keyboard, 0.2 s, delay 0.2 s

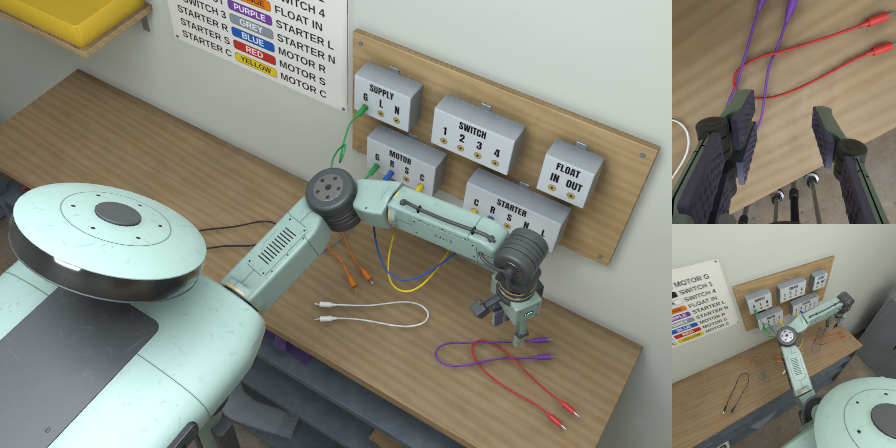R 313 1230 762, 11 99 6, 39 2 -92, 43. Base. Camera 1410, -1 77 64, 100 1 0

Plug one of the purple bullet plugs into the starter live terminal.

> d30 f30 w25 e6
